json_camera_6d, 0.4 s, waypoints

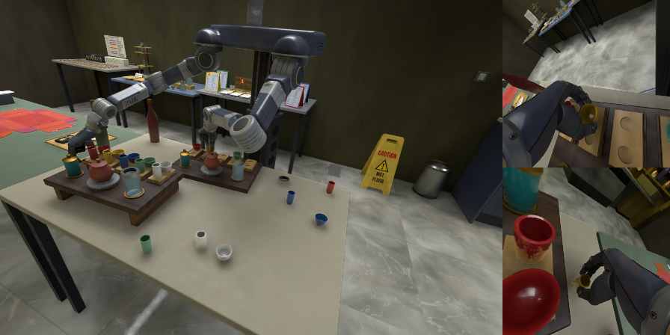R -705 -31 961, -9 87 49, -80 23 -55, 22, tips 15 27 124, 24 63 125, 7 63 125, -10 40 65, -21 39 58. L -205 -102 1139, -10 86 50, 36 49 -79, 36, tips 16 -20 124, 24 -71 125, 6 -72 125, -10 -43 56, -22 -42 50. Base. Camera 560, 9 -87 -49
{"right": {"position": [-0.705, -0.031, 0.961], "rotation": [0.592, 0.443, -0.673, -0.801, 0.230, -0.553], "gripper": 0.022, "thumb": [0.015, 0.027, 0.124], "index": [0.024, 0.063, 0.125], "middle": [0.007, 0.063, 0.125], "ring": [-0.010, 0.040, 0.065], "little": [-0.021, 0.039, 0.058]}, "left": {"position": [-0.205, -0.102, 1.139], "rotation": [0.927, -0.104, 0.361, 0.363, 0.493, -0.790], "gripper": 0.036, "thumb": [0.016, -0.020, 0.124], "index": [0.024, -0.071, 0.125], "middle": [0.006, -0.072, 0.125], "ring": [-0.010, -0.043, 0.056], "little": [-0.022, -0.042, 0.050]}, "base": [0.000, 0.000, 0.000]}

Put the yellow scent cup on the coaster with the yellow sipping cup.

{"right": {"position": [-0.704, -0.036, 0.959], "rotation": [0.593, 0.444, -0.671, -0.800, 0.229, -0.555], "gripper": 0.007, "thumb": [0.017, 0.041, 0.121], "index": [0.023, 0.057, 0.124], "middle": [0.006, 0.058, 0.123], "ring": [-0.010, 0.040, 0.061], "little": [-0.020, 0.039, 0.055]}, "left": {"position": [-0.205, -0.103, 1.138], "rotation": [0.927, -0.108, 0.358, 0.363, 0.488, -0.794], "gripper": 0.022, "thumb": [0.016, -0.028, 0.123], "index": [0.024, -0.068, 0.125], "middle": [0.006, -0.068, 0.124], "ring": [-0.010, -0.043, 0.056], "little": [-0.022, -0.042, 0.050]}, "base": [0.000, 0.000, 0.000]}
